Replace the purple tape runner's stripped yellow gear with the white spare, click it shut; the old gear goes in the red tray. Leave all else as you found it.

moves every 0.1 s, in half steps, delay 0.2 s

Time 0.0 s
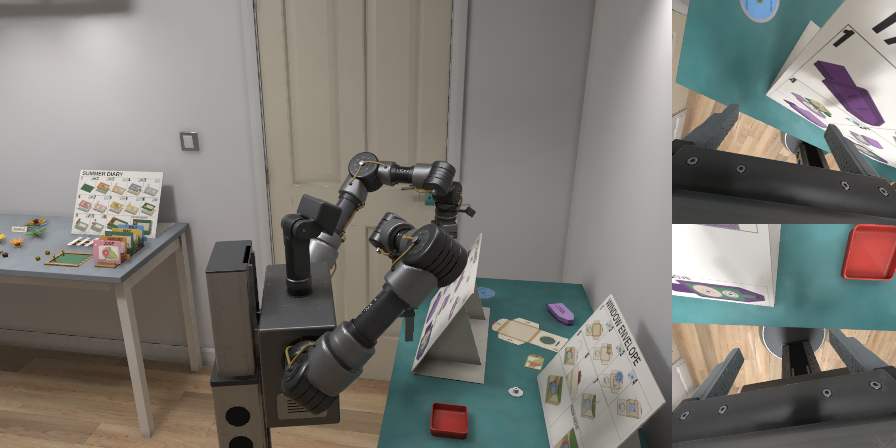C520 R539696583500600500507500400110e546617520 L581690679500600500507500400110e520622694

hold
R500498500 L500496500
R500490500e500490500 L500490500e500490500
R500478500e500478500 L500478500e500478500
R498466499e502466501 L498466499e500466503
R498456499e500458500 L498456499e500458500
R498448499e497450498 L500448500e500450497
R500442500e494446498 L500442500e500446493
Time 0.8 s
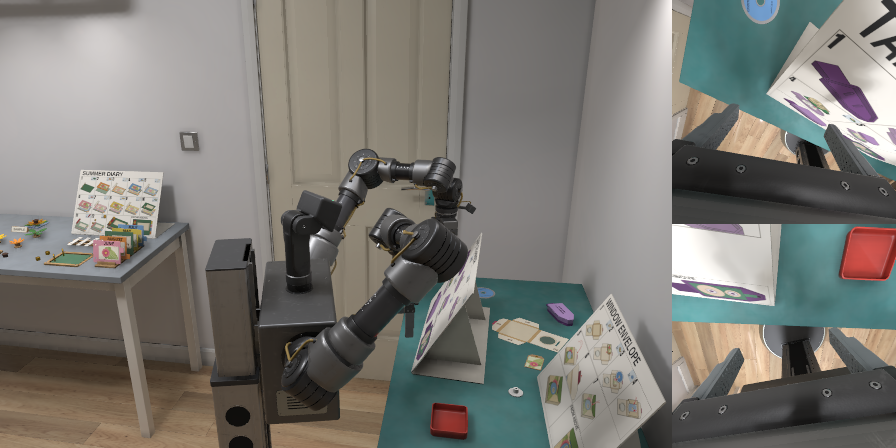C520 R539692583500600500507500400110e546614520 L581686679500600500507500400110e520618694

R500442500e496448499 L500442500e499446494
R500450500e498452499 L498448499e500452497
R500456500e500456500 L500456500e500456500
R500460500e502456501 L500460500e500458503
R500456500e502456501 L500458500e502456501
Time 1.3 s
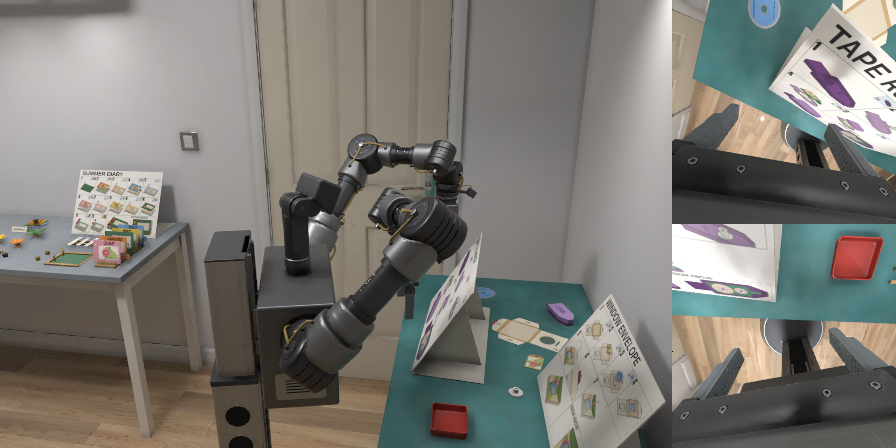C520 R539679583500600500507500400110e545601520 L581673679500600500507500400110e520606693

R500452500e500454500 L500452500e500452500
R500454500e500454500 L501452498e500454500
R500454500e500454500 L501452498e500454500
R500456500e500454500 L500456500e500454500
R500452500e500454500 L500454500e500454500
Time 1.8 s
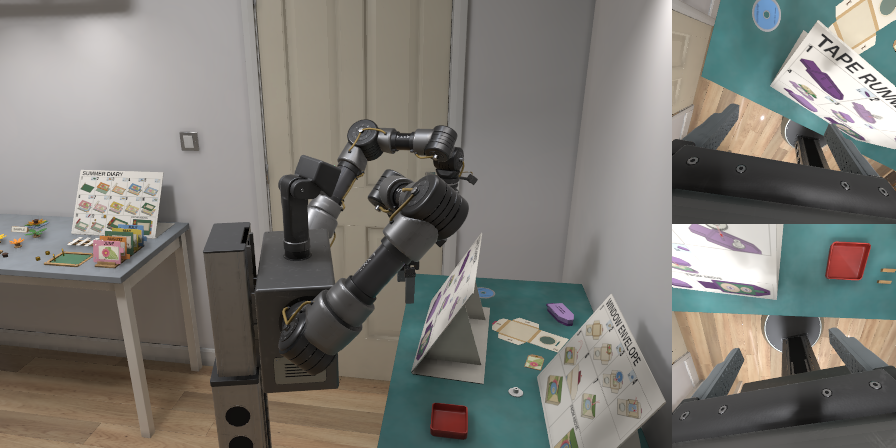C520 R539668583500600500507500400110e545588520 L581661679500600500507500400110e520593693

R498456499e500456500 L498456499e499456502
R498454499e500456500 L498454499e500456500
R500456500e500456500 L500456500e500456500
R500454500e500454500 L500454500e500454500
R500456500e500454500 L500456500e500454500
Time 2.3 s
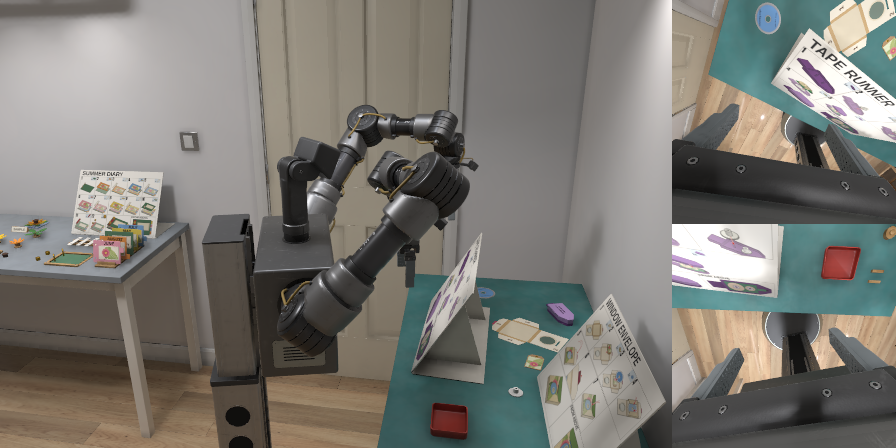C520 R539658583500600500507500400110e545580520 L581651679500600500507500400110e520584693

R500456500e500456500 L500456500e499456502
R500456500e500456500 L500456500e500456500
R500456500e503456500 L500456500e502456501
R498460499e504456501 L500460500e502456504
R501468498e508460503 L498466499e501460508
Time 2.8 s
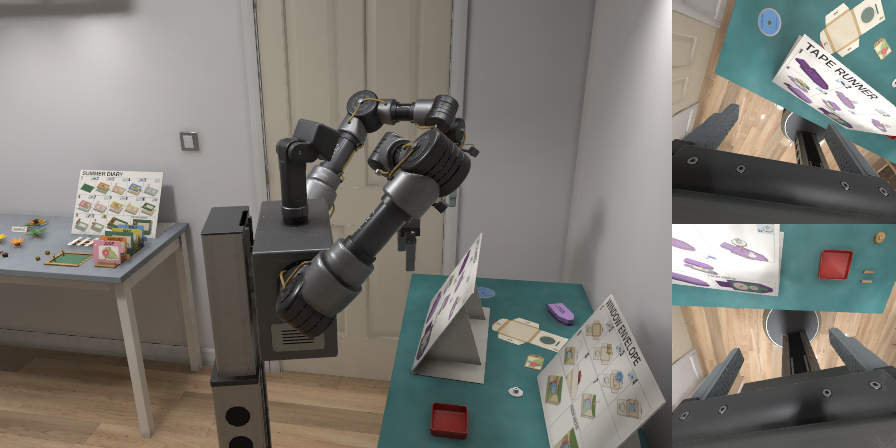C520 R539647583500600500507500400110e545569520 L581641679500600500507500400110e520573693

R500478500e506472502 L498476499e501472506
R500488500
hold
hold
hold
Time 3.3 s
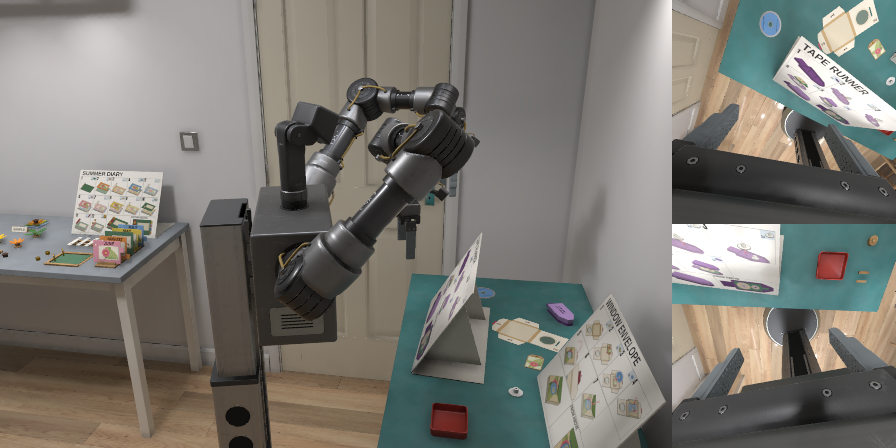C520 R539640583500600500507500400110e546561520 L581634679500600500507500400110e520566695

L500498500
hold
B500500502
B500500508
R500500500 B500500518
B500500529
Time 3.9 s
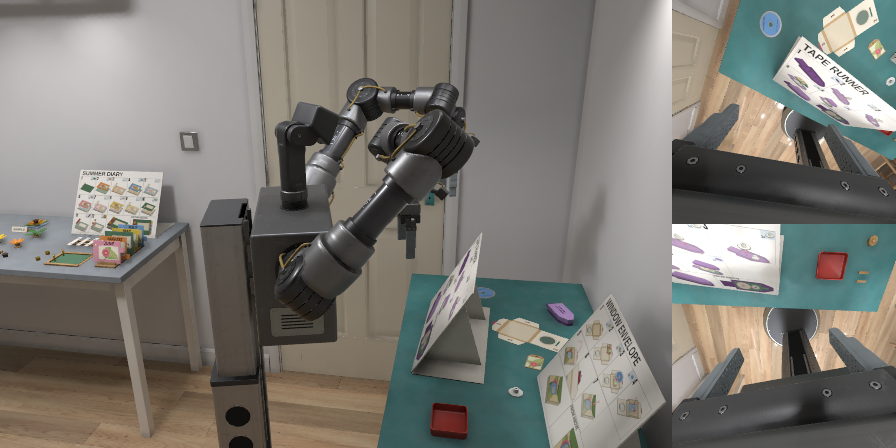C520 R539640584500600500507500400110e546561520 L581634680500600500507500400110e520566694

L498500503 B500500539
L496500505 B500500548
B500500556
R499500501 B500500563
L497498500 B500500570
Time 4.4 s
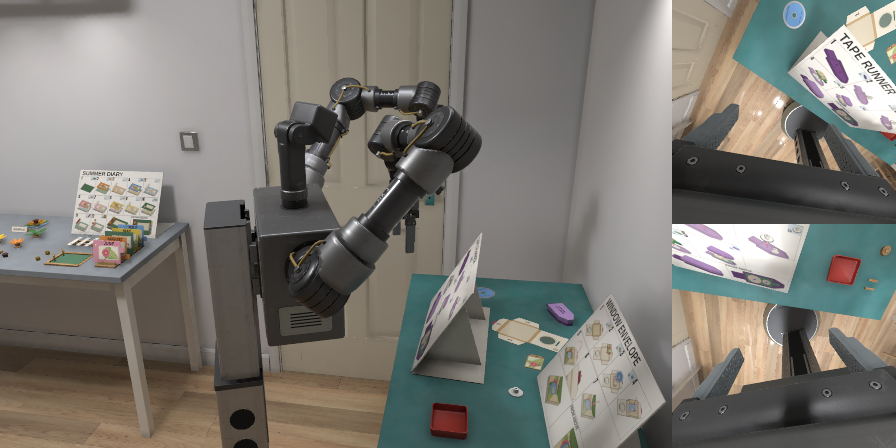C520 R537640594500600500520500402110e552561530 L567634694500600500520500402110e507566700

B500500576
R498498501 B500500580
B500500583
B500500584
B500500586
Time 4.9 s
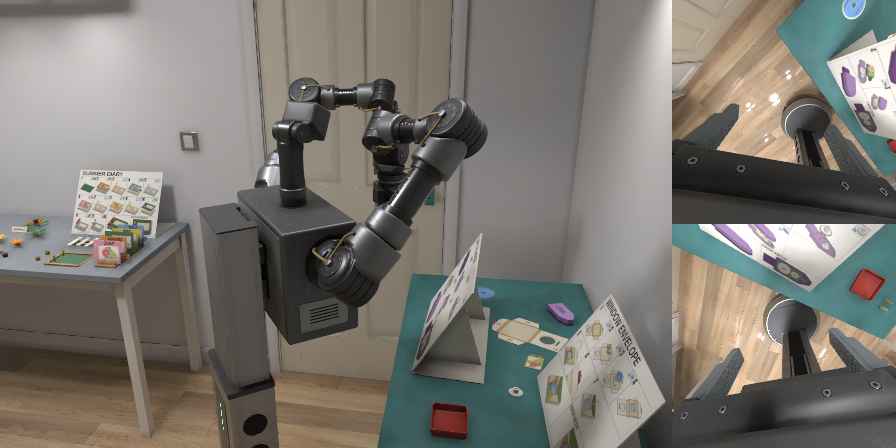C520 R529640616500600500547500412110e562561561 L528634720500600500547500412110e466566709

B500500585
B500500583
B500500579
B500500575
B500500569
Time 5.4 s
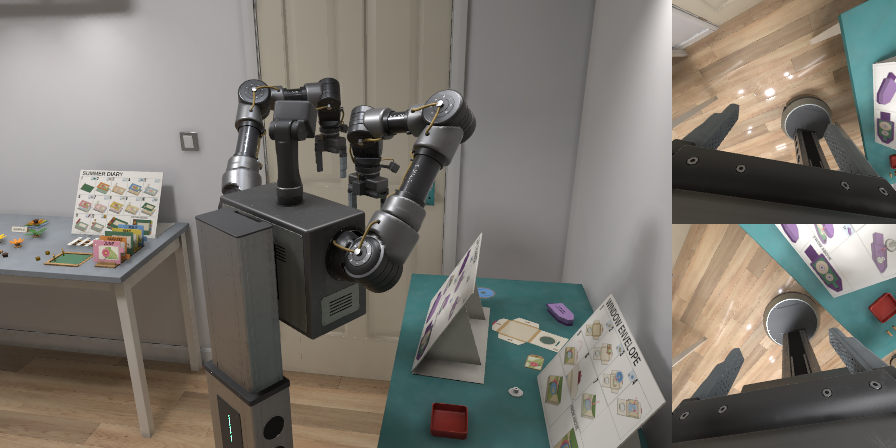C520 R516640633500600500569500428110e563561586 L487634733501600500569500428110e434566707

B500500563
B500500554
R502500498 B500500546
B500500537
L504500500 B500500526
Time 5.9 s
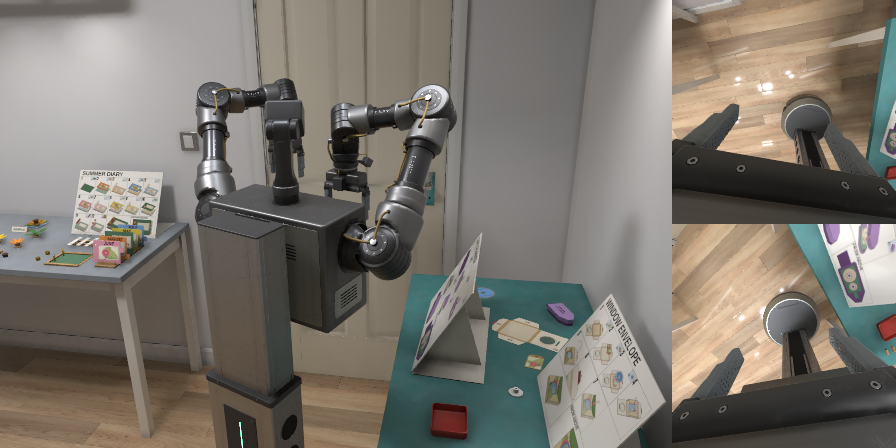C520 R501640645500600500585500447110e557561613 L448634735501600500584499446110e401566695

B500500516
R504500498 L506500500
B505500501
B514500500
R502500502 B525500500
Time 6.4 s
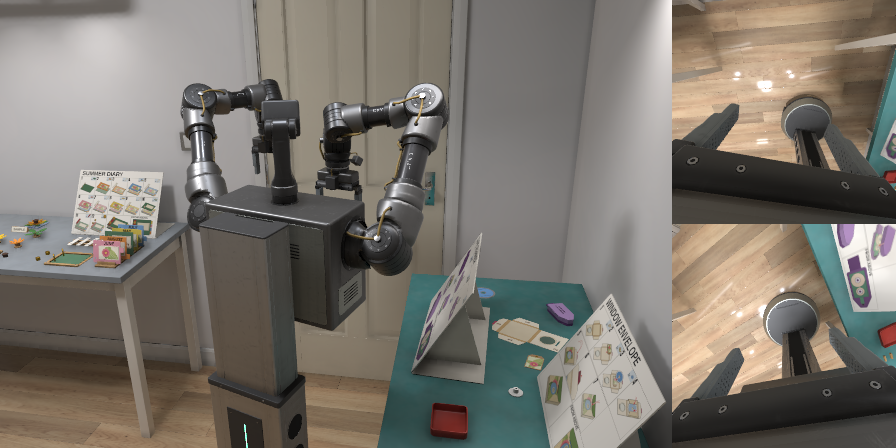C520 R498640647500600500587500451110e555561619 L440634735501600500587500451110e395566692

B535500500
B544500499
B552500500
B558500500
B564500500
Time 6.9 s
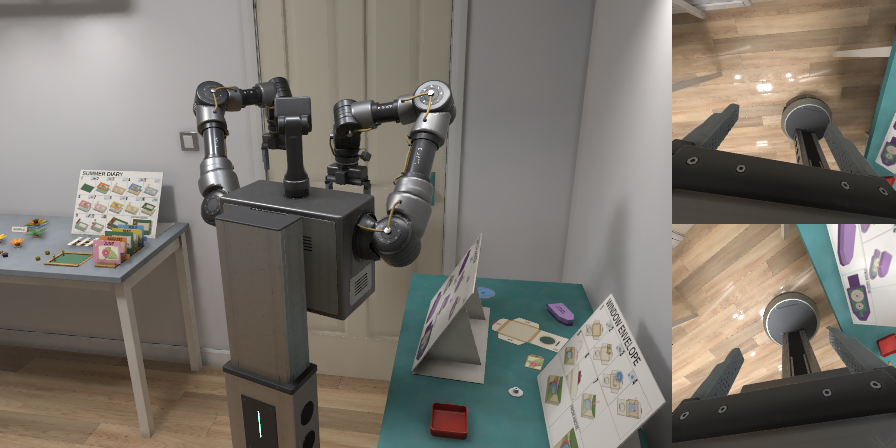C520 R507640664500600500587500451110e564561635 L450634751501600500587500451110e404566709

B568500499
L502500502 B571500500
B573500500
B573500500
B571500500
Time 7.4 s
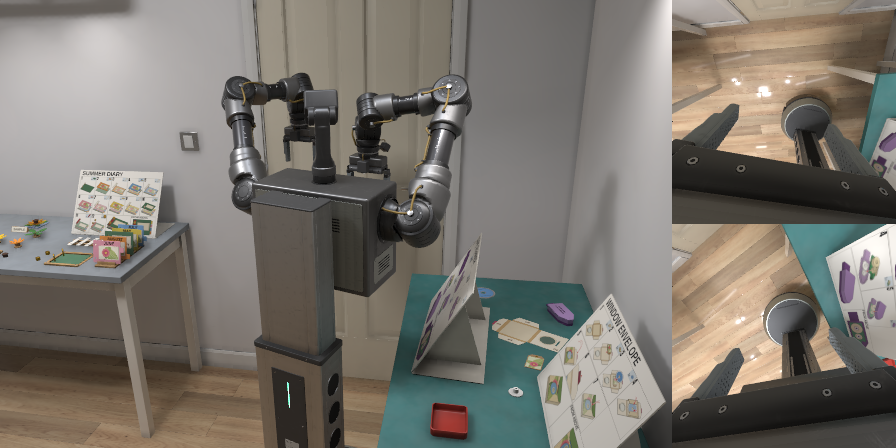C520 R525640694500600500587500451110e582561666 L467634782500600500587500451110e422566739

B568500500
B564500500
B558500500
B552500500
B544500500
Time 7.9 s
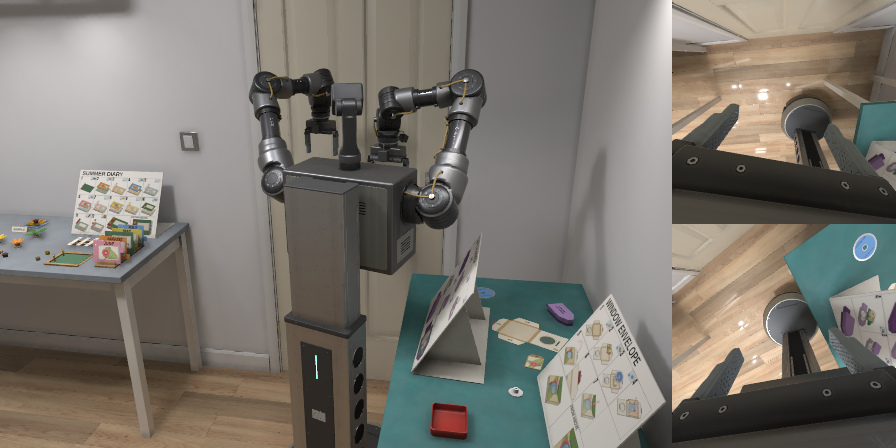C520 R540640722500600500587500451110e595561690 L483634809500600500587500451110e436566764

B534500500
B525500500
B515500500
B506500498
B501500493
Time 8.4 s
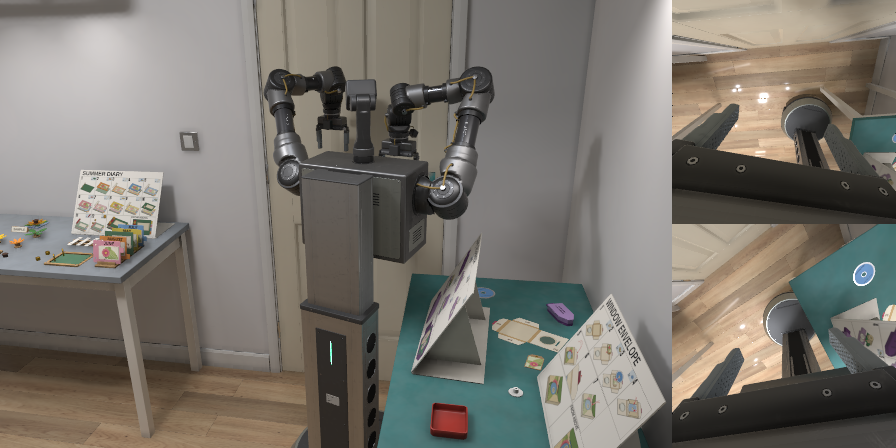C520 R550640738500600500587500451110e606561709 L492634826500600500587500451110e446566782

B500500483
B500500472
B500500460
L506502502 B500500450
R504500498 L506500498 B500500441
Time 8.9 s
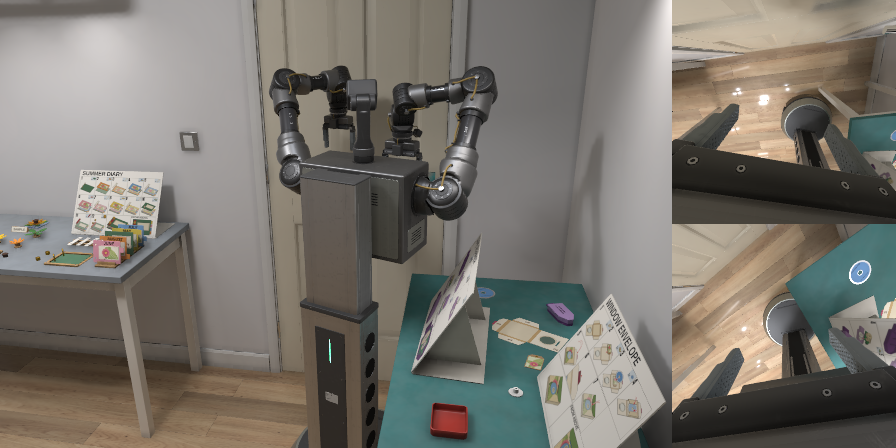C520 R553640736500600500584500446110e608561706 L501633827501600500584499446110e451566786

B500500434
L502498496 B500500428
B500500423
R502500500 B500500419
B500500416
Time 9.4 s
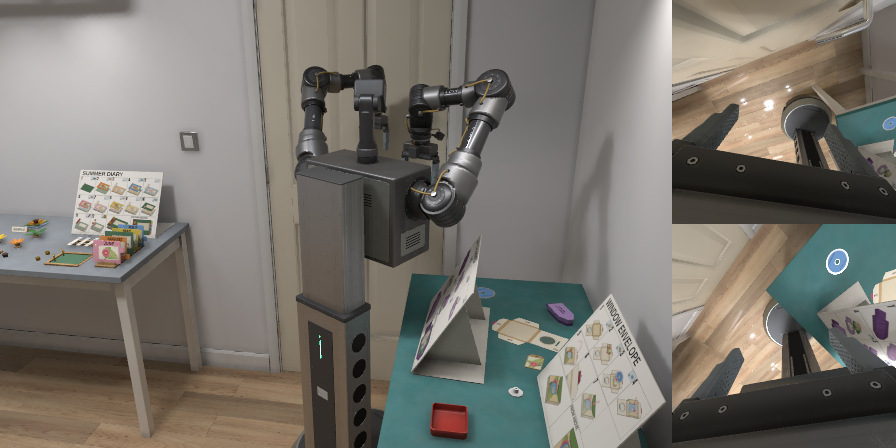C520 R568640725500600500570500429110e614561684 L537634825501600500570500429110e478566796

B500500415
L501498497 B500500418
B500500419
B500500423
B500500429
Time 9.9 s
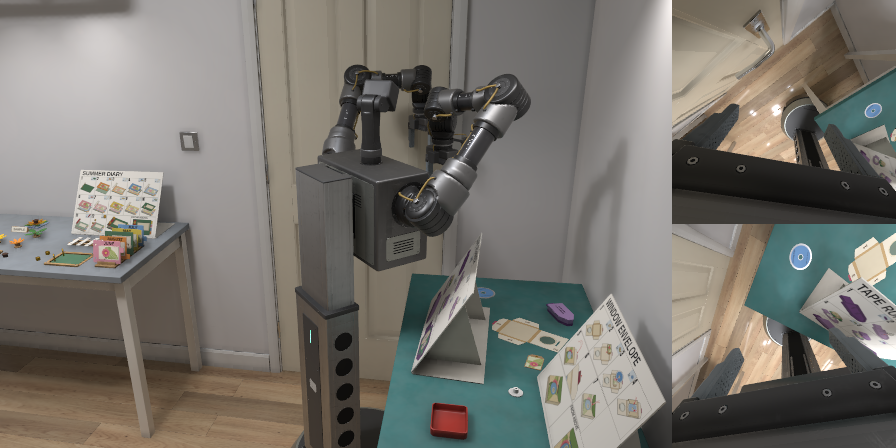C520 R582640706500600500546500411110e614561654 L582634810500600500546500411110e517566800

B500500434
B500500443
B500500452
L497500503 B500500462
R497500503 B500500472
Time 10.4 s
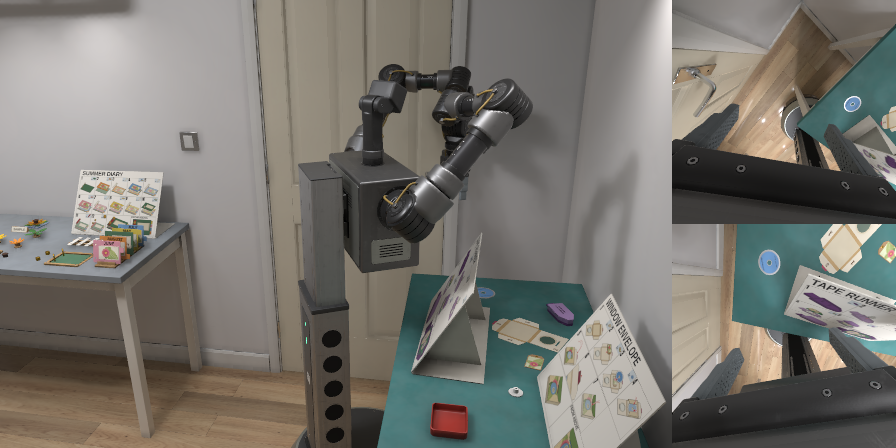C520 R589640687500600500522500403110e605561626 L616634788500600500522500402110e553566794

L496500504 B500500483
hold
L497498503
hold
hold
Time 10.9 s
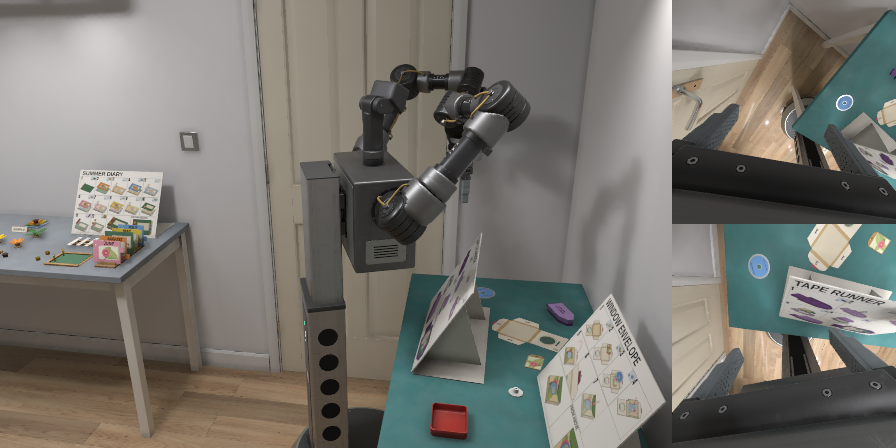C520 R589640683500600500517500401110e603561621 L622634782500600500517500401110e560566791

hold
R508502497500510500460 L487512502498504499460e481502515
R518504495500524500460 L471526509498508496460e458502532
R528506493500540500460e506504490 L449546516495514493460e433508553
R534506492500554500460e498496485 L433558521492518491460e421524569
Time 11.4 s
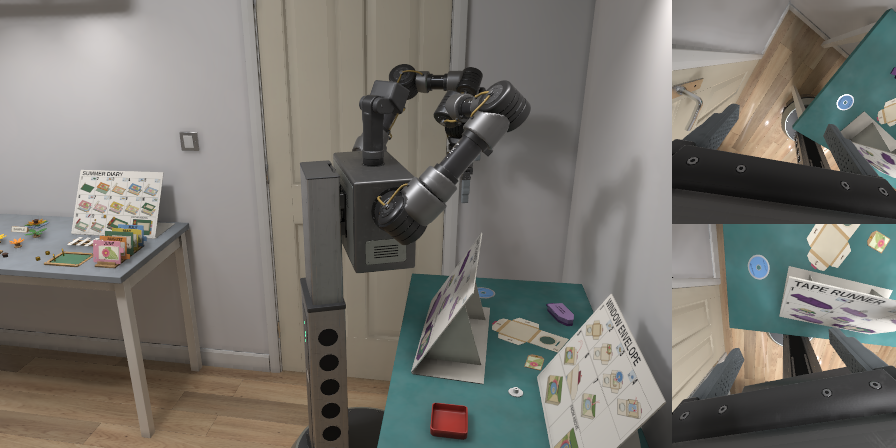C520 R590640683500600500513500401110e603561621 L620635783501600499515499401102e559566792

R543508490500570500473e500498484 L422570525491522489464e412544582
R550508488500580500500 L419572525491524489500e407548578
R559512485500586500500 L417574525491526489500e406558574
R563514483500588500500e510508485 L418576524491524489500
R567514482500590500500e506506487 L415576524491524489500
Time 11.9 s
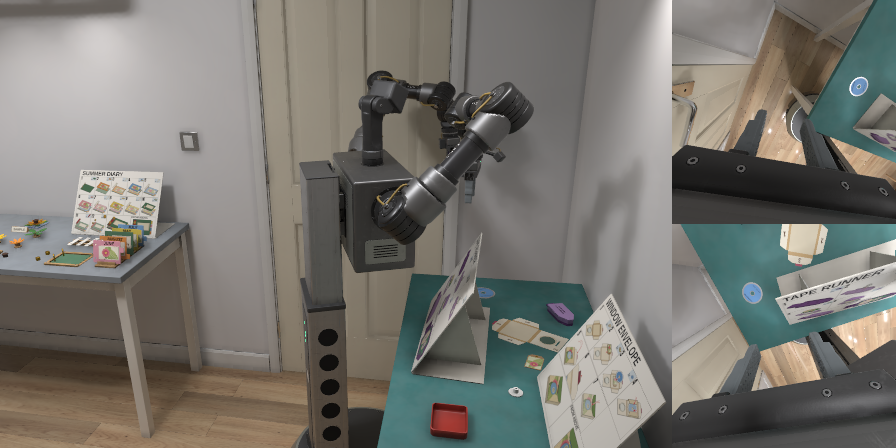C520 R601642680499600500455500411064e606563617 L601652789509599492496492400044e535575811

R564512485498590499500 L414576525492524491500e406594561
R563514486498588499500e514514491 L412576527494526489500e401598549
R561516485500584497500e508508494 L419574522494524489500e406612543
R550514485501568498500e507506492 L440562511492522491500e431618536
R536510489501550498500e507508495 L460546503494518495500e459600525
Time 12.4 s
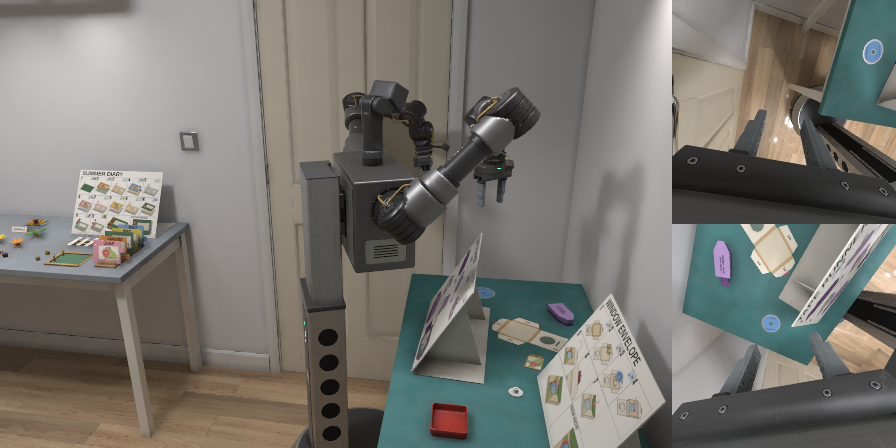C520 R616646677499600500409499458064e608565615 L583668794516597484477488404044e516593824

R528510493500538500500e510510498 L472536499495514496500e471568512
R525510493500536500500 L476534497497512495500e469540502
R525510493500538500500 L477536493495514493500e461508495
R536516489500556500500e514514499 L484550476492522491500
R549524487498574499500e511512502 L498564453491528489500
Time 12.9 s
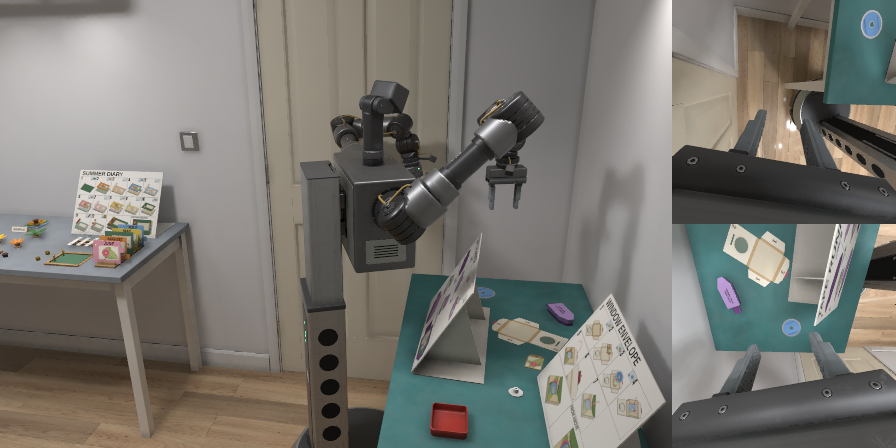C520 R624648675499600500400500498064e610567614 L574679794519595476463485409044e504615829

R559530485498586499500e516520500 L525564429489530488500
R560536486500588500500e524532500 L550552416489528488500
R557540486500588500500e530538497 L568536411491524489500e604648512
R554540487500590500500e521528503 L576528407494520489500e622638498
R552542487498588499500e520528504 L579522407495518490500e627600486
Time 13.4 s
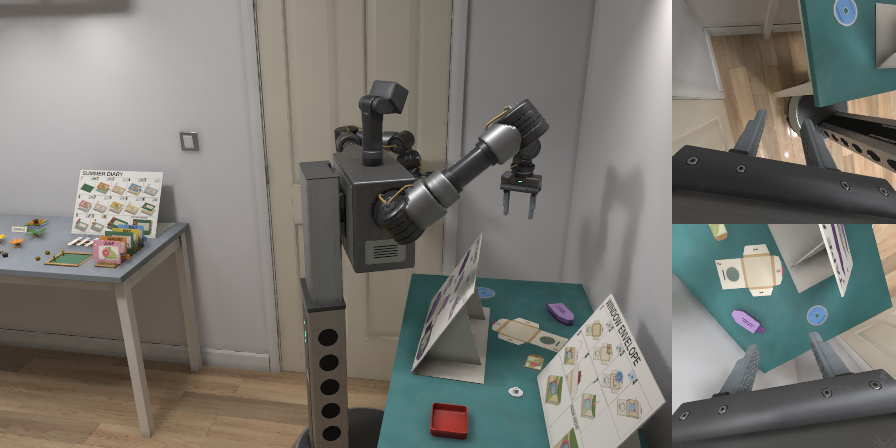C520 R636655672499600500418500558064e614572614 L579693780521591465442483421044e507625830

R549544487501588498500e524536503 L578522409495518490500e622564479
R546548487501588498500e530546499 L576520410494518492500e615538476
R544550486500588500500 L576522410494518492500e609524470
R540554487500590500500 L578522409494520492500e601514469
R538556490500590500500e522540506 L578522411492520491500e598508464
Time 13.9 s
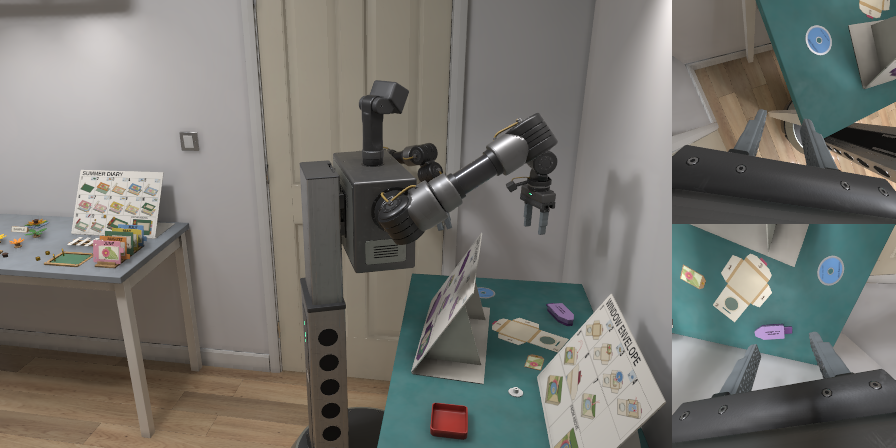C520 R648666669500600500478500598064e620580614 L598698759522587457429484432044e536648828

R535558491498590499500e519540506 L578522411492518491500e594514457
R534556492498588499500e520544507 L575520412492518491500
R529558491500588500500e524554500 L575520412494518489500
R528562493500588500500 L576522410494518489500
R525564493500590500500 L576522410494518492500
